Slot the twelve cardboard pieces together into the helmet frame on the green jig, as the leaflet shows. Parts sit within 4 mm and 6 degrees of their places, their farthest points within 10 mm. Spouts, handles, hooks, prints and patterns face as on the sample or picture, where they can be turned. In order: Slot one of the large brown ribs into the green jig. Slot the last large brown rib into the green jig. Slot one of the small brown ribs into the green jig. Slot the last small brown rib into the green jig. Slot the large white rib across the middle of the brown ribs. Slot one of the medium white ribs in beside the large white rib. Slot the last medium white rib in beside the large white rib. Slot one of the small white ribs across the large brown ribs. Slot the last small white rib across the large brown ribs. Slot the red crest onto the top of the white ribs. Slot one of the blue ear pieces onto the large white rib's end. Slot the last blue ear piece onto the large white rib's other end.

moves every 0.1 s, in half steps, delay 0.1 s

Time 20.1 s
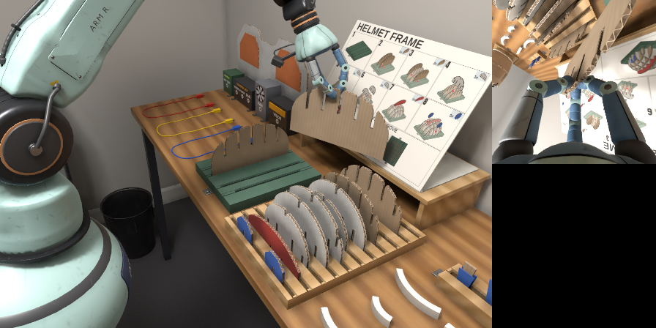C532 R544590467542586473555500584001t500490646i506506644m495506644e467504425

R418520514499444502500
R418522512499442502500
R421526510499442502500
R423532511499442502500
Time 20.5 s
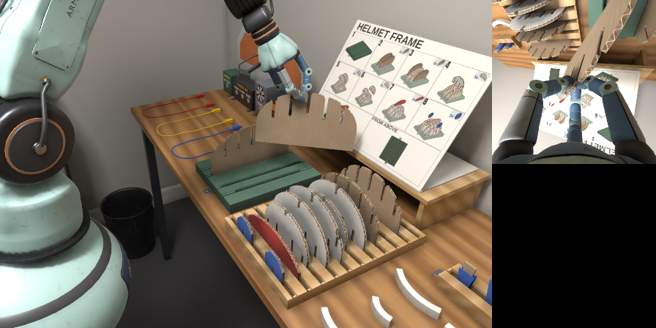C532 R524595471550586496508500600001t500490646i506506644m495506644e453490416

R425536509499442502500
R430542508499444502500
R434548506501448502500
R449546505501460502500
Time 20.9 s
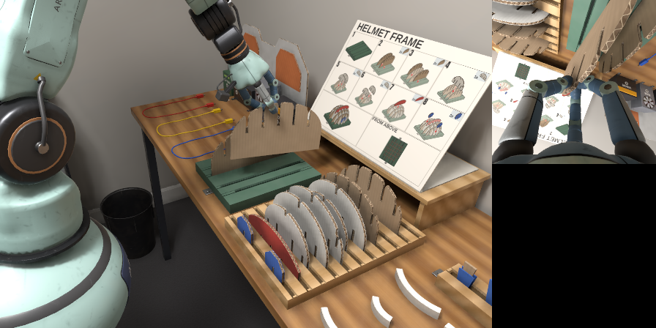C532 R510603473548586514471500596001t500490646i506506644m495506644e448486413

R462544502499472502500
R479538501499484502500
R491530502502492501500
R496518501
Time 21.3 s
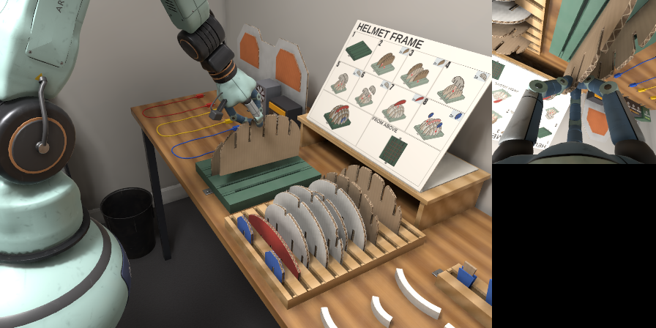C532 R503612474544587524453499588001t500490646i506506644m495506644e450488415

hold
hold
hold
hold
R504506499498504501500
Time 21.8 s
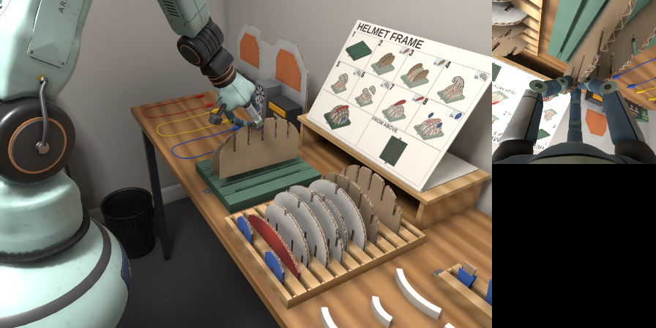C532 R502613474544587524453499588001t500490646i506506644m495506644e450488416

R508512500498508501500
R508516502497506503500
R507518504497502505500
R507520504
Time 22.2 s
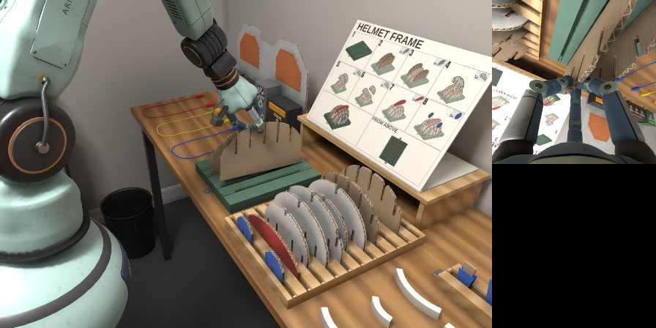C532 R504616474543588521457500590001t500490646i506506644m495506644e451490418

R505524503498500501500
R507518504
R508510502501500498500
R501512496503500495500
